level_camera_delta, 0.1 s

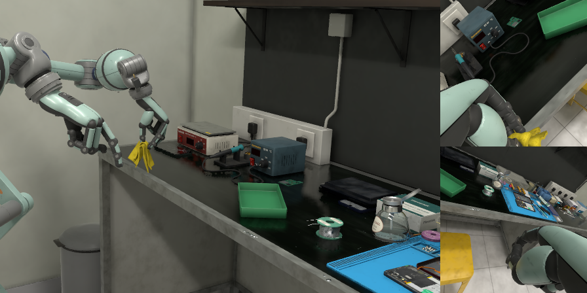R -240 268 946, 1 100 0, 99 -1 -10, 0, tips 33 78 94, 29 109 121, 5 40 64, -10 38 59. L -191 356 1477, -27 95 -13, -88 -30 -36, 3, tips 10 -34 125, 23 -51 125, 6 -54 126, -10 -43 56. Camera 460, 1 23 97, 100 -4 0

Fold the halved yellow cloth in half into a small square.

R500500500t500500500i500500500m500500500r500500500 L491501494500484505497t506482495i498508497m499509496r500500500
